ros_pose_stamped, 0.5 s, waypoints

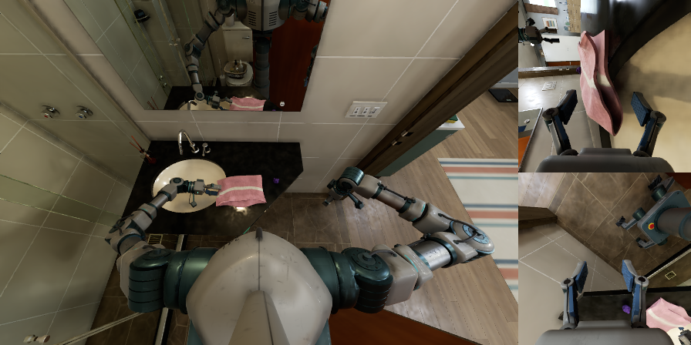R 325 -335 991, 0 -1 -100, -69 73 0, 58. L 410 220 877, 0 -94 -33, 0 33 -94, 87. Base. Head 0 62. Camera 51 0 1771, 47 0 -88, 0 -100 0
right_pose: {position: {x: 0.3248, y: -0.3349, z: 0.9910}, orientation: {x: 0.370, y: -0.929, z: 0.002, w: 0.002}}
right_gripper: {position: 0.0580}
left_pose: {position: {x: 0.4102, y: 0.2202, z: 0.8771}, orientation: {x: -0.002, y: -0.817, z: 0.577, w: 0.001}}
left_gripper: {position: 0.0870}
base: {forward: 0.0000, left: 0.0000, turn_left: 0.000}
head: {pan: 0.000, tilt: 1.080}

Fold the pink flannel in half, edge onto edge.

right_pose: {position: {x: 0.3250, y: -0.3348, z: 0.9909}, orientation: {x: 0.369, y: -0.929, z: 0.002, w: 0.002}}
left_pose: {position: {x: 0.4106, y: 0.2075, z: 0.8764}, orientation: {x: -0.001, y: -0.817, z: 0.577, w: 0.001}}
base: {forward: -0.0001, left: 0.0000, turn_left: 0.000}
head: {pan: 0.001, tilt: 1.080}
